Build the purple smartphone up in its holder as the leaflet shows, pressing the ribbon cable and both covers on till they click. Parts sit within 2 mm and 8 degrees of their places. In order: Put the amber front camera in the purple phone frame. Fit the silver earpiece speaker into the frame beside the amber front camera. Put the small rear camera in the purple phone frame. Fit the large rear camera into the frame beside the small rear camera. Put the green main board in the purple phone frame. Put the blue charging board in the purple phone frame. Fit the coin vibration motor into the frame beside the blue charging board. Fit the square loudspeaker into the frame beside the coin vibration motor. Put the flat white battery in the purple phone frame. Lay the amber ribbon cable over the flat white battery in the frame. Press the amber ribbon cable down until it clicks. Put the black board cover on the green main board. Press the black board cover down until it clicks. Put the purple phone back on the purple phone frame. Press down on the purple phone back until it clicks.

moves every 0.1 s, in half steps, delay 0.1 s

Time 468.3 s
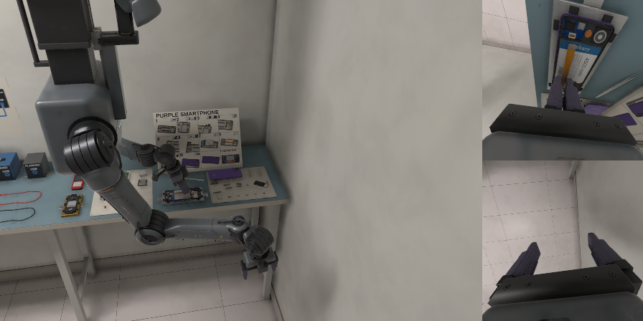C535 R524767464505597525595487527094e435719466 L446770572533594507480500598009e344715598

L500514500
L500506503
hold
hold
hold
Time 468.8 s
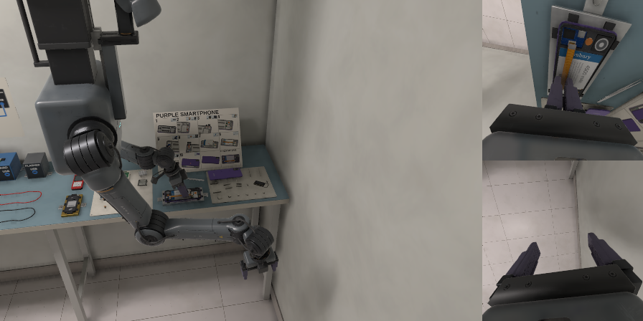C535 R524767464506597525595487527094e435719466 L446772572533594507480500598009e343715597

hold
L500502500
L502504501500500497500
L502506501
L500504500
L500502500
L502502501
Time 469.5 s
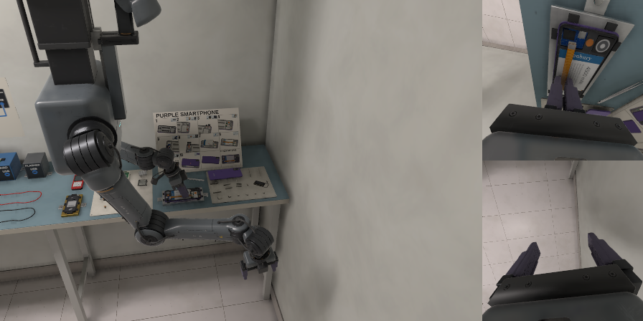C535 R524767463506597525595487527094e435719466 L446773572534594507480500598009e342715596

hold
hold
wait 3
L502500501500500500504
hold
hold
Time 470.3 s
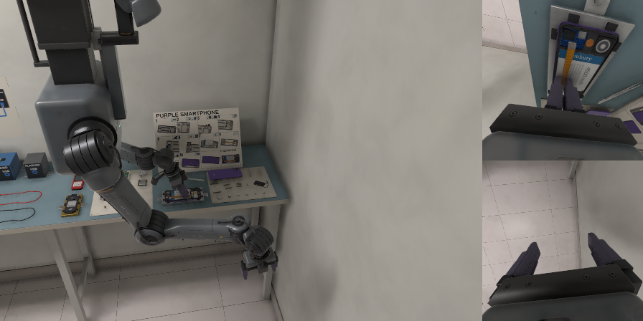C535 R524767463506597525595487527094e435719466 L446773572533594506480500598009e342716595

hold
hold
hold
L498498499
L498494499
L500492500
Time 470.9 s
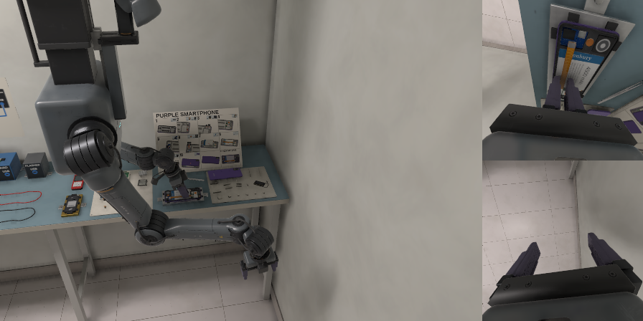C535 R524767464506597525595487527094e435719466 L446773572534594507480500598013e342715596

L502494501
L500496500
hold
hold
hold
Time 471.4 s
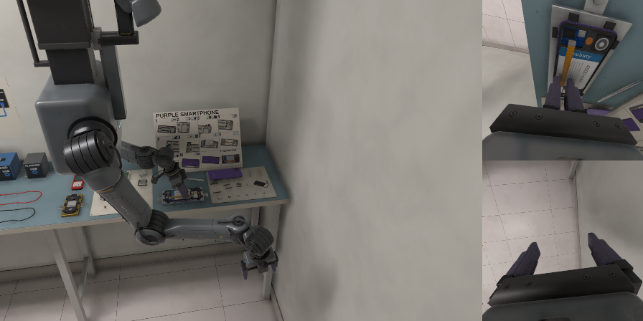C535 R524767464506597525595487527094e435719466 L446771572534594507480500598013e343715597

L502500501500500500487
hold
hold
hold
hold
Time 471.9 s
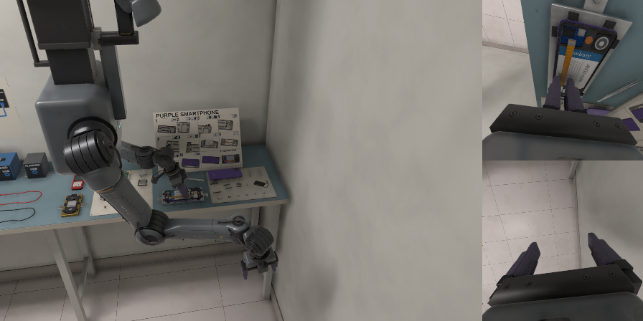C535 R524767464506597525595487527094e435719466 L446771572533594507480500598004e343715596

hold
hold
hold
L494504498
L491508496
L492508497
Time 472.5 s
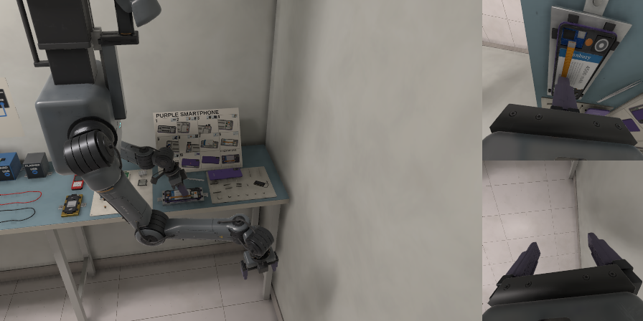C535 R524767464506597525595487527094e435719466 L445772572534594507480500598000e342715597

L497508500
L500510500
L498514499
L498516499502500501500
L498518499
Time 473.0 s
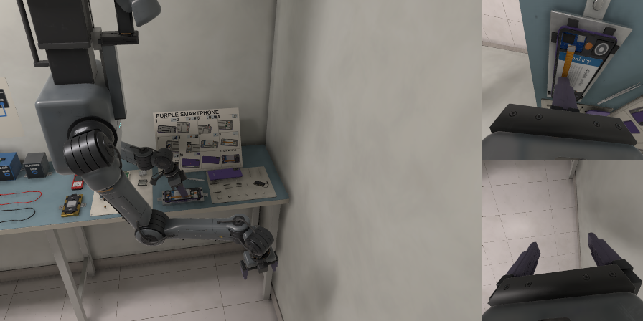C535 R524767464506597525595487527094e435719466 L445773572534594507480500598000e342715597

hold
hold
hold
L498506499
L500494500500500500540
L508474503500502500540
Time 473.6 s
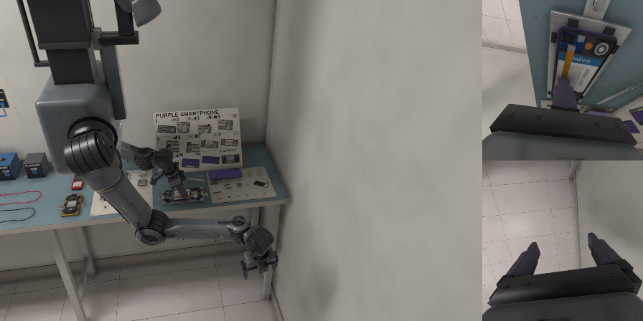C535 R524767464506597525595487527094e435719466 L445773572533594507481500598000e343715598

L520458507502504501540
L544468515500508503540
L565484524501512506539
L579496525501514506500
L596498535501518506500
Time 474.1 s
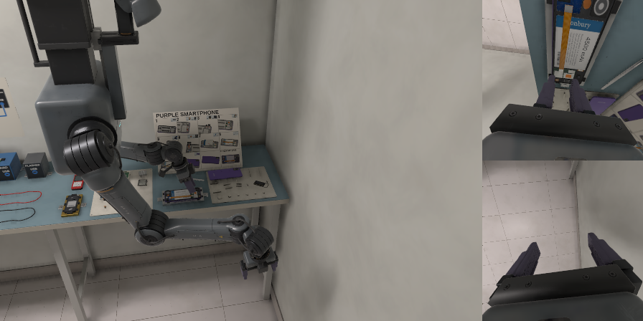C535 R524767463506597525595487527094e435719466 L458766576531595505489498599041e352722583

L604500541502518507500
L607500538502518507500
L604500539501520506500
L604500539501520506500
L604500539501520506500
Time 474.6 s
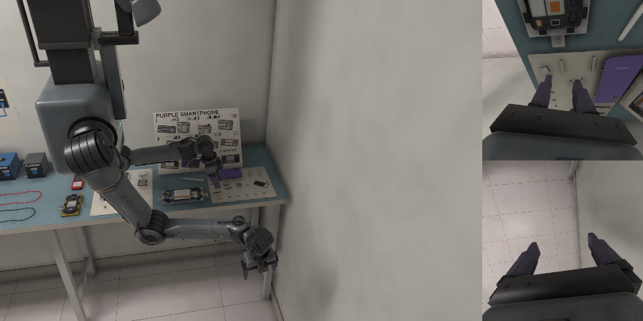C535 R524767463506597525595487527094e435719466 L487766587525597500508498600041e385725572

L605498540501520506500
L604500539501520506500
L602500537501518506500
L601500536499518504500
L595500537500518503500
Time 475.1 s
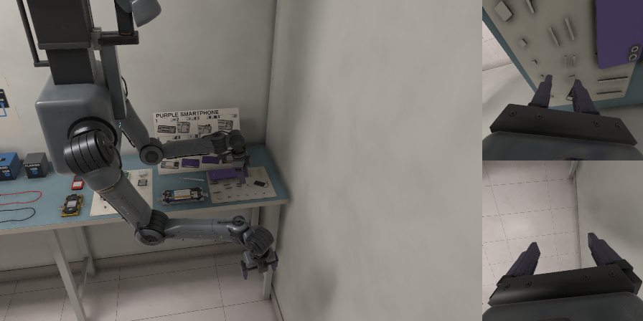C535 R524767463506597525595487527094e435719466 L516766597519598495527499596041e418715578

L579504532500514503500
L559514525500510503500
L535526514500506500500
L516530509500504500500
L502526504
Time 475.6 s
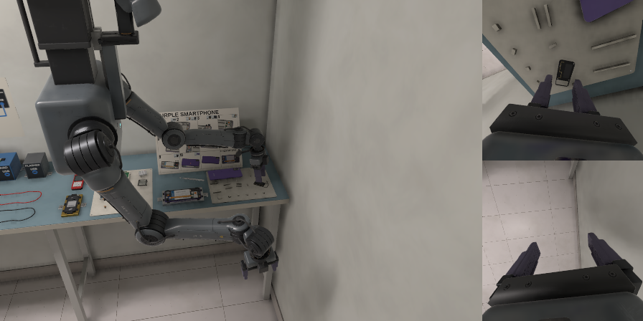C535 R524767464506597525595487527094e435719466 L531771602516598493537500593041e435702585

L502514501
hold
hold
hold
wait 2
L499506502502500501500
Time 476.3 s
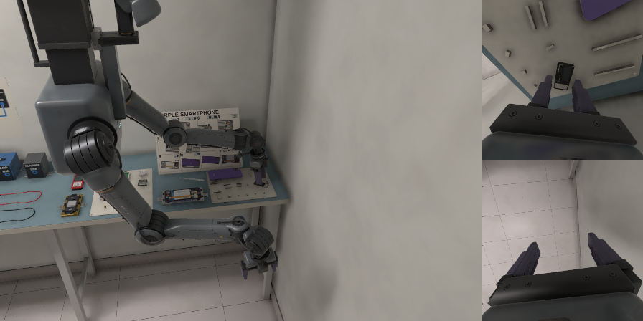C535 R524767464506597525595487527094e435719466 L531773602516598494537500593041e436701585

L499512502502500504500
L499518502
L500520500500500503500
L498516499
L500508500
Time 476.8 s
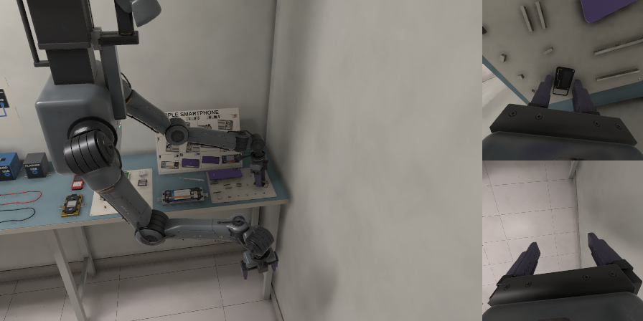C535 R524767464506597525595487527094e435719466 L531777602514599494537500593041e438699587

hold
hold
L500500500500500500489
hold
hold
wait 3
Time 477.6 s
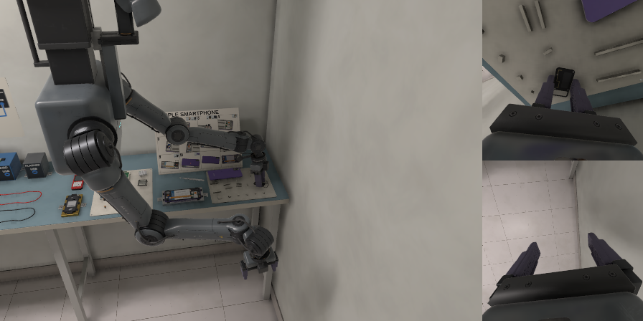C535 R524767464506597525595487527094e435719466 L531777602514599495537500593032e438699587

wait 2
L500490500
L500476500
L496460499500496500500
L490450497499490502500
L474462491499480504500
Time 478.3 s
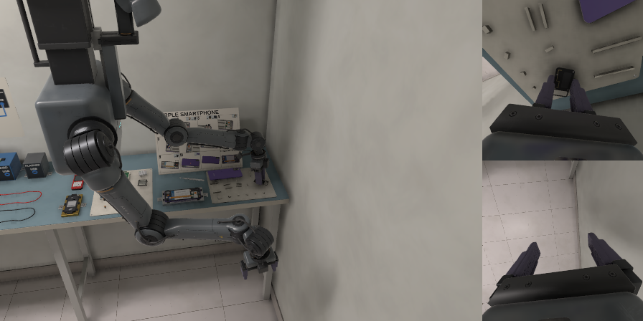C535 R524767464506597525595487527094e435719466 L530771602514599495534500594032e435702585

L461478485499468504500
L443494479498454506500
L428500476498442506500
L422502474500436507500
L421502472500434507500
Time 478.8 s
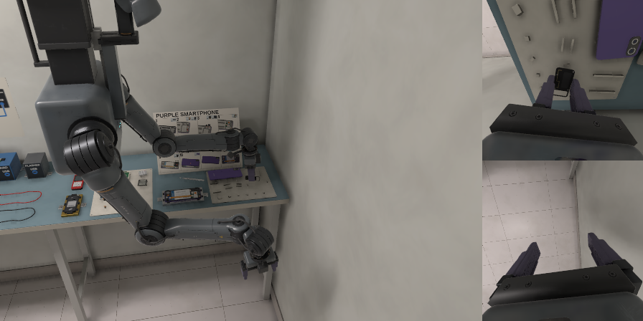C535 R524767464506597525595487527094e435719466 L515766597511599498494502600032e419714579

L422500474501434506500
L421500475502434504500
L419502474502434504500
L421502472502434504500
L422502474503434502500
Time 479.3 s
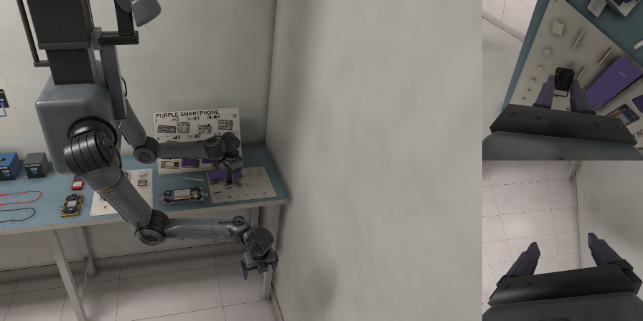C535 R524767464505597525595487527094e435719466 L493766590506600505435500576032e400722584

L422502474503434502500e453504552
L421502475504432501500
L423500476506434499500
L423500476504436498500
L425500476504436498500
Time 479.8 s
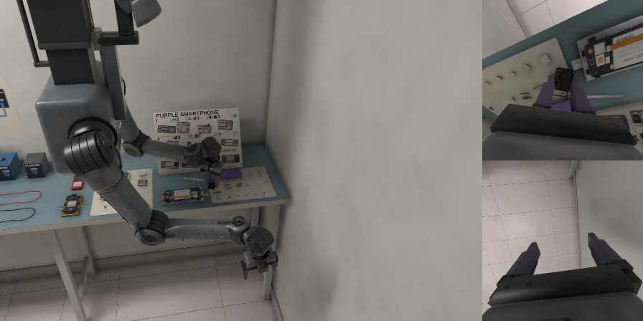C535 R524767464505597525595487527094e435719466 L471766583501599511402499522032e388721600

L436504479506444499500
L452508484506456499500
L470518490503472500500
L484528495500486500500
L492524497
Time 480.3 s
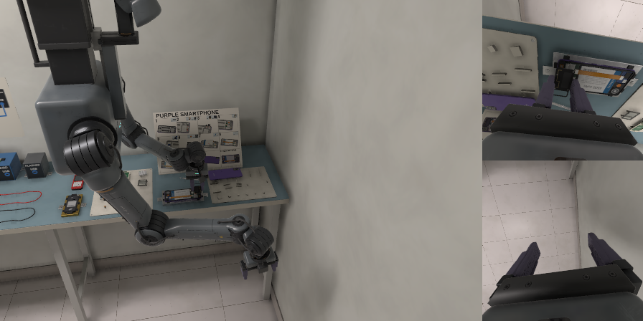C535 R524767464506597525595487527094e435719466 L457769578497599514402500481032e383719607

L500514500
hold
hold
hold
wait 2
L501502498
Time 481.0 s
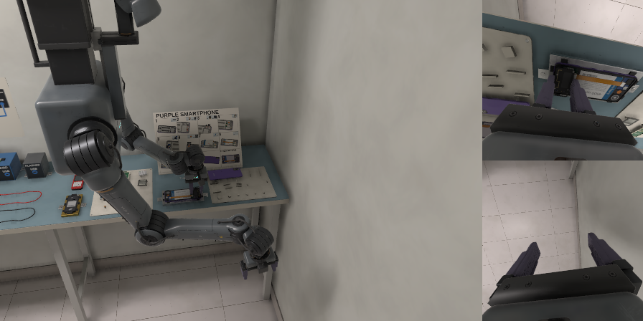C535 R524767464506597525595487527094e435719466 L457772578497599514402500480032e383720605

L500504497502500501500
L498506499
L500504500
L500504500
hold
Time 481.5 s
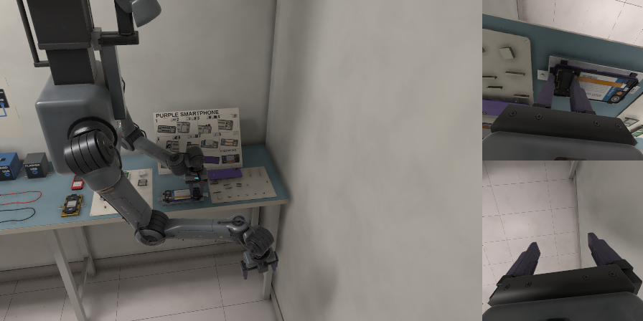C535 R524767464506597525595487527094e435719466 L457773578496599515402499480032e383720605

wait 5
L500500500500500500507
hold
hold
hold
L500498500
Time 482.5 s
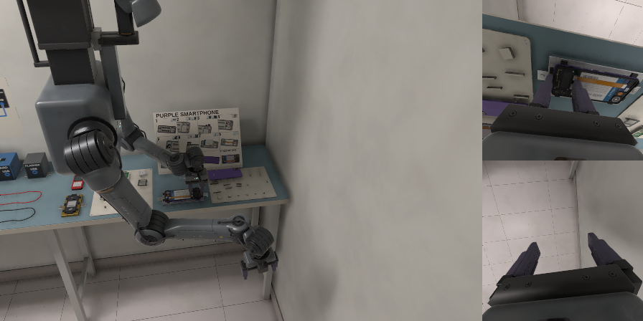C535 R524767464506597525595487527094e435719466 L457773578497599515402500480039e383720605

L500494500
L500492500
L500494500
L500496500
hold
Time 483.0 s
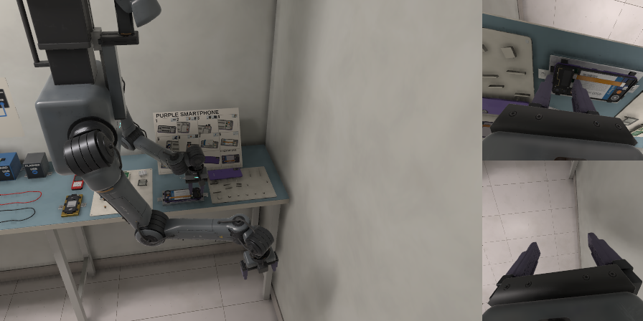C535 R524767464506597525595487527094e435719466 L457772578497599515402500480039e383720606

hold
L498500499500500500461
hold
hold
hold
hold
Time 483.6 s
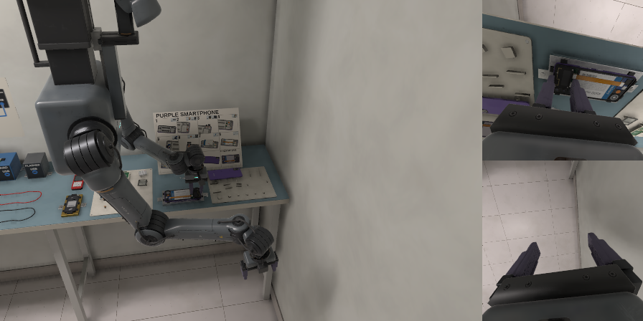C535 R524767464506597525595487527094e435719466 L457772578497599515402500480018e383720606

hold
hold
hold
L500502507
L498506513
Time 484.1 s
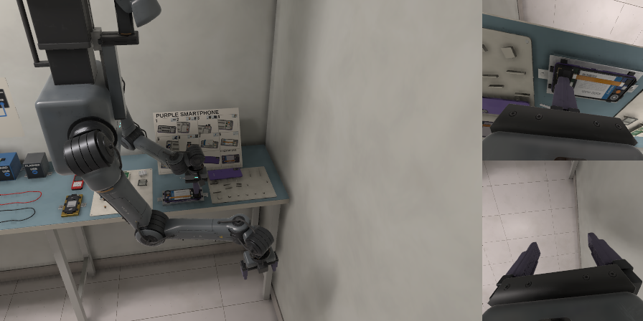C535 R524767464506597525595487527094e435719466 L457772578497599515402500480000e383720606

L496508515
L498506513
L500508507
L500510503
L500512500
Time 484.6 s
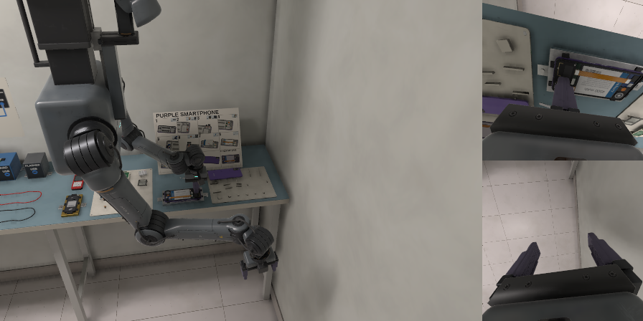C535 R524767464506597525595487527094e435719466 L456773581497599514402500480000e381720605

L499516502
L499518502
L499518502
L499520502
hold
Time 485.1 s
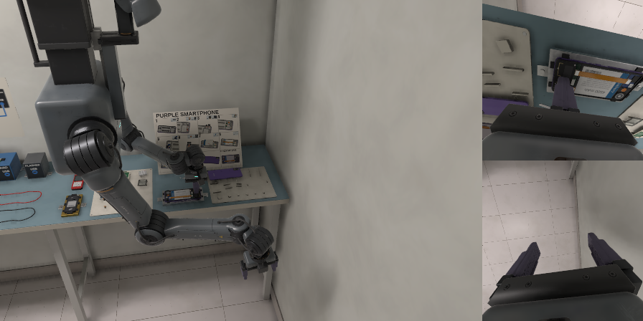C535 R524767464506597525595487527094e435719466 L456774581497599514402499480000e381720604

hold
L499506502
L499492502503500500540
L504472505503504500540
L510456513501514498540
L522466527500528497540
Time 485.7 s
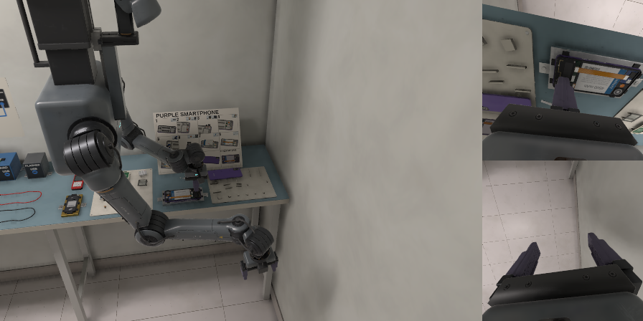C535 R524767464506597525595487527094e435719466 L457768582498599515401500485006e382719608

L532484537498540496540
L542496544499554494540
L549500552500564493540
L552498557503568492534
L554498558506568492500
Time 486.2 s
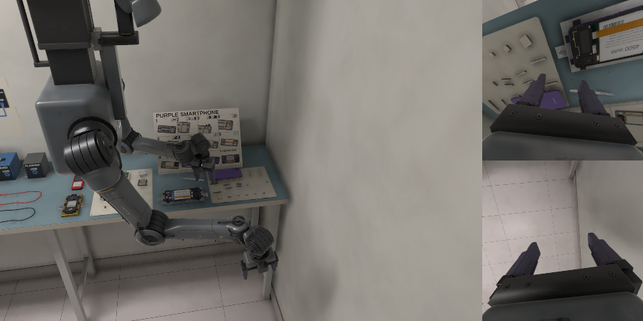C535 R524767464506597525595487527094e435719466 L469766595510599512407505537078e379723597

L554500558508568493500
L552500560509568492500
L552498560510566490500
L552498557513566490500
L549500552516560489500
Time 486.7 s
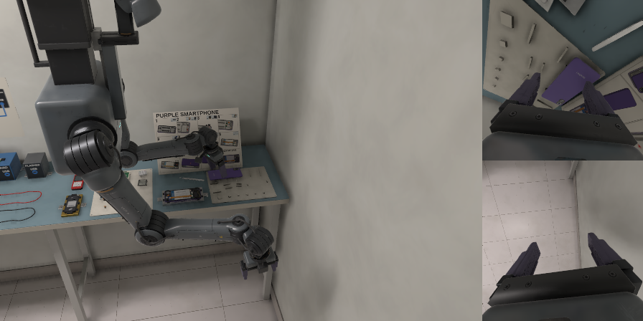C535 R524767463506597525595487527094e435719466 L483766611525596509448506586083e386725577

L542502544514550491500
L529512532510536493500
L518520519506522495500
L508518506
L502512501
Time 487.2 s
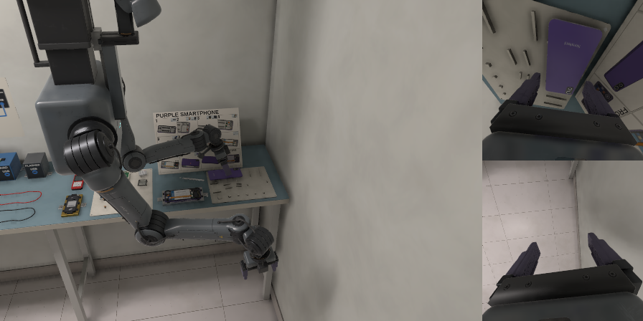C535 R524767464506597525595487527094e435719466 L490770618533594508476500597083e393724571

hold
L500502500500500500500
hold
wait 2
L502506501
L502512501500500503500
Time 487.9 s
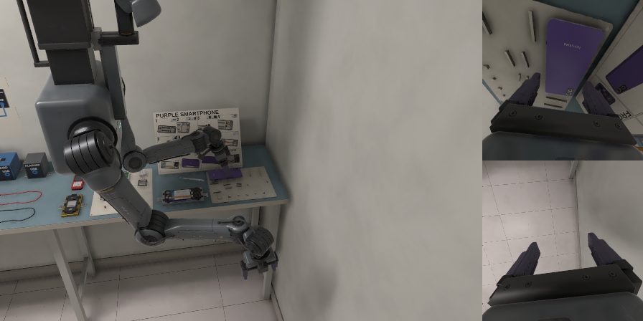C535 R524767464506597525595487527094e435719466 L490770619533594508476500597083e393724571

L502518501
L500518503499500502500
L498514499
L498508499
L500504500
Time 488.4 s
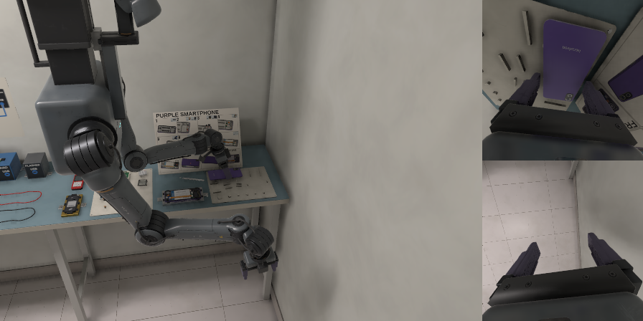C535 R524767464506597525595487527094e435719466 L490775619531595507476500597083e394724571

hold
hold
L500500500500500500487
hold
hold
hold
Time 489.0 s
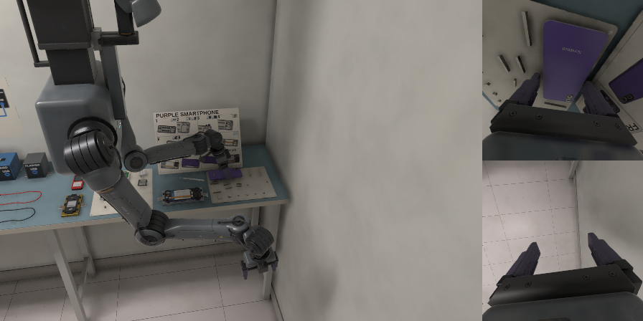C535 R524767464506597525595487527094e435719466 L490775619531595507476500597079e394724571

hold
hold
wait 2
L500488500
L498476499
L492464491
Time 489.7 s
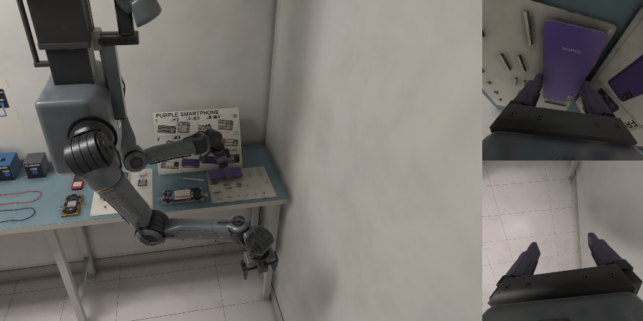C535 R524767464506597525595487527094e435719466 L490772619531595507476500597074e394724572

L479460481
L461472463
L443488446500502500500
L426498432
L418500423500502500500
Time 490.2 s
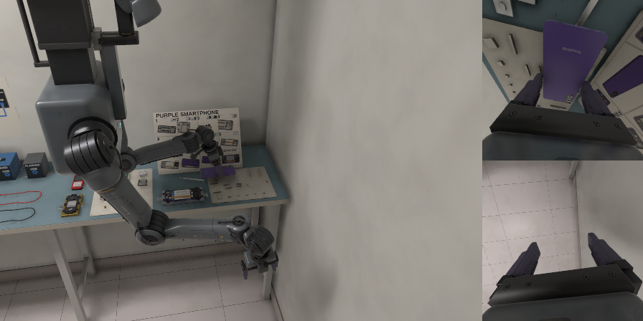C535 R524767464506597525595487527094e435719466 L478766607532595507477500597074e378726569

L415502420
L415502420500502500500
L418500420
L419500421499502502500
L429504431
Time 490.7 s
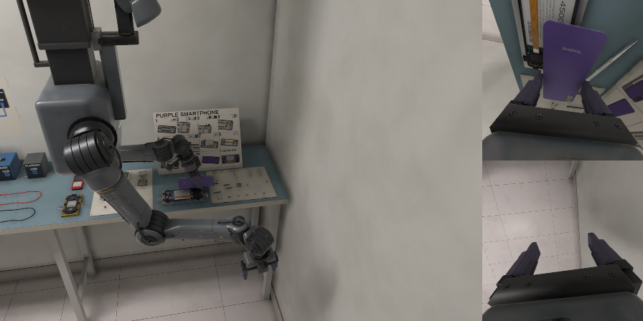C535 R524767463505597525595488527094e435719466 L456766587532595508478500598074e353722573

L441508445500502500500e453474562
L464518465e472484524
L481528478e482492491
L492524491e489498482
L498512499e495500484
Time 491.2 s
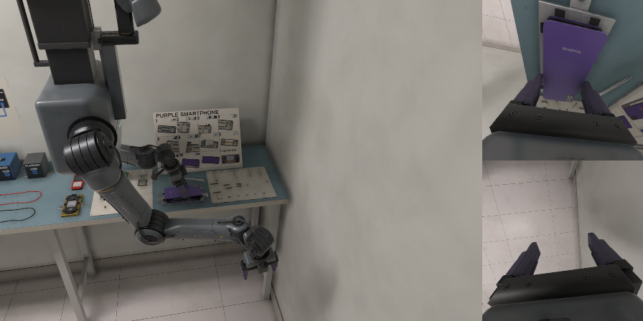C535 R524767463506597525595487527094e435719466 L444771576532595507479500598074e340716584

L502506501e499502492
Le500500497
hold
hold
hold
L500504500
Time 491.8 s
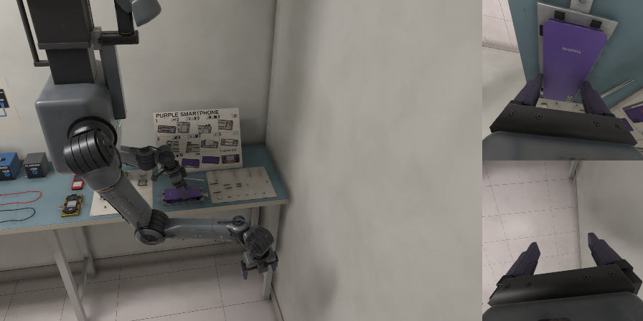C535 R524767464506597525595487527094e435719466 L444772576532595507479500598074e340716582

L500506500
L500506500
L500506500
hold
L500504500
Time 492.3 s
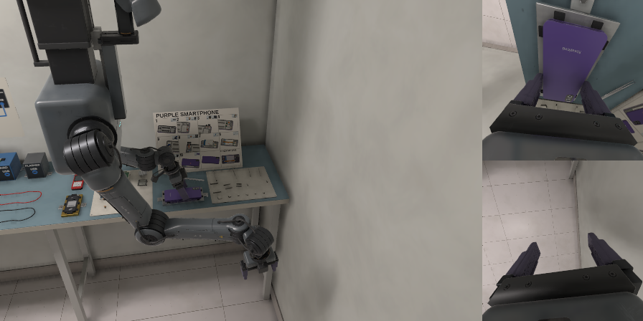C535 R524767464506597525595487527094e435719466 L445773576532595507479500598074e339716581

hold
hold
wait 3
L500500500500500500510
L500500500500500500507
hold
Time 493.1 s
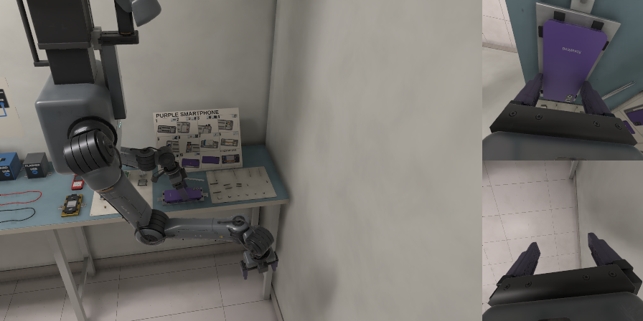C535 R524767464506597525595487527094e435719466 L444773576532595507479500598074e339716579

hold
hold
hold
L500498500
L500494500
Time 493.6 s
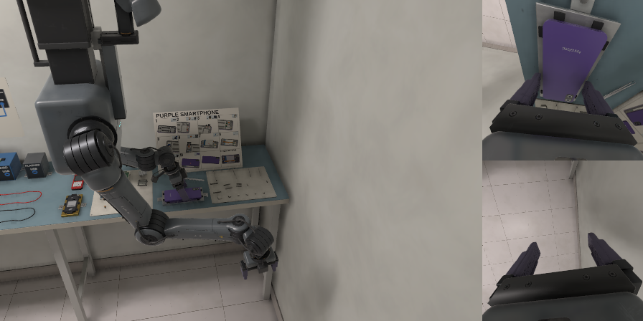C535 R524767464506597525595487527094e435719466 L445773576532595507479500598081e339716580

L500490500
L500492500
L500494500
hold
hold
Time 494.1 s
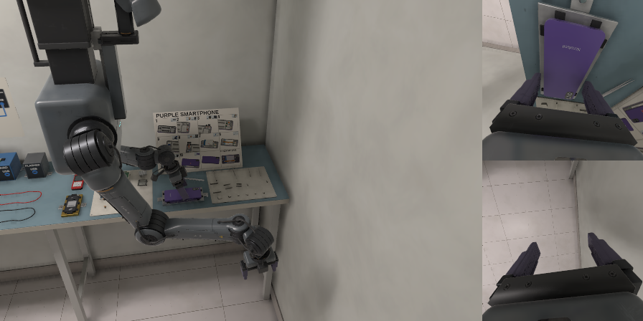C535 R524767464506597525595487527094e435719466 L444771576532595507479500598081e339716582

L500500500500500500460
L500500500500500500460
L500500500500500500460
hold
L500500500500500500469
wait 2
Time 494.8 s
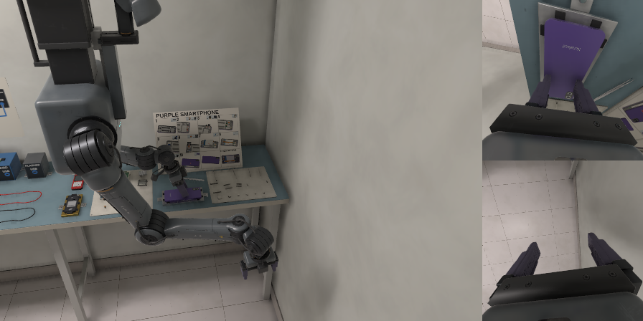C535 R524767464506597525595487527094e435719466 L444771576532595507479500598036e339716582

hold
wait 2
L500504500
L500508500
L500510500
L500510500
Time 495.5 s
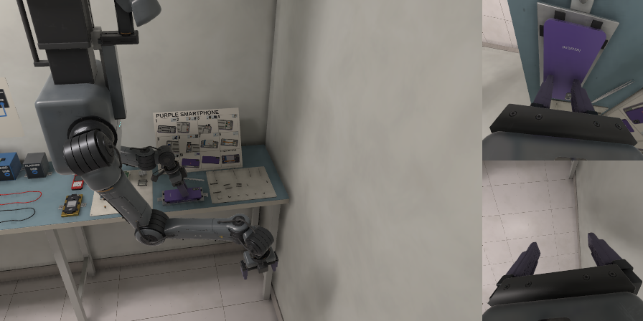C535 R524767464506597525595487527094e435719466 L445772576532595507479500598036e339716581

L500512500
L500516500
L500518500
L500522500
L500524500
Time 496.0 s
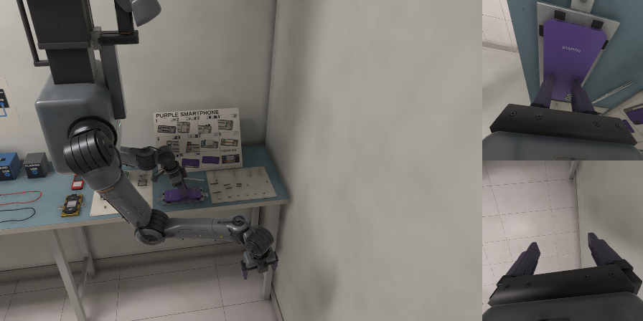C535 R524767464506597525595487527094e435719466 L445773576532595507479500598036e339716579

L500524500
L500526500
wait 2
L500512500
L500496500502500501540
L500464500501500498540
